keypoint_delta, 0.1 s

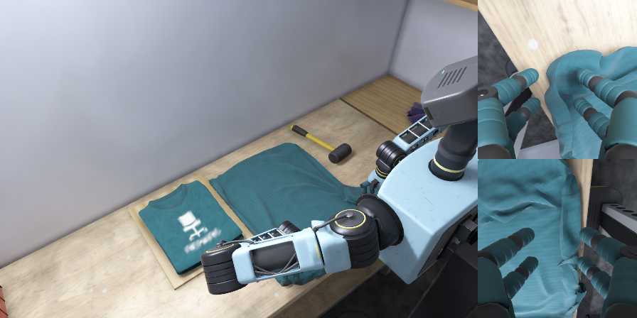R 437 1029 811, 1 100 1, 56 0 -83, 46, tips 19 -31 131, 19 31 131, -19 31 131, -19 -31 131. L 102 1108 572, 0 100 -1, -18 0 98, 39, tips 19 28 131, 19 -27 131, -19 -27 131, -19 27 131. Base. Camera 2049, -3 71 71, 100 5 0

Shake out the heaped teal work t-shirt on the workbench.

R500500500497500503503500496t500500500i500501500m500500500r500499500 L500509500500500505501500496t500501500i500499500m500499500r500501500 B500500500
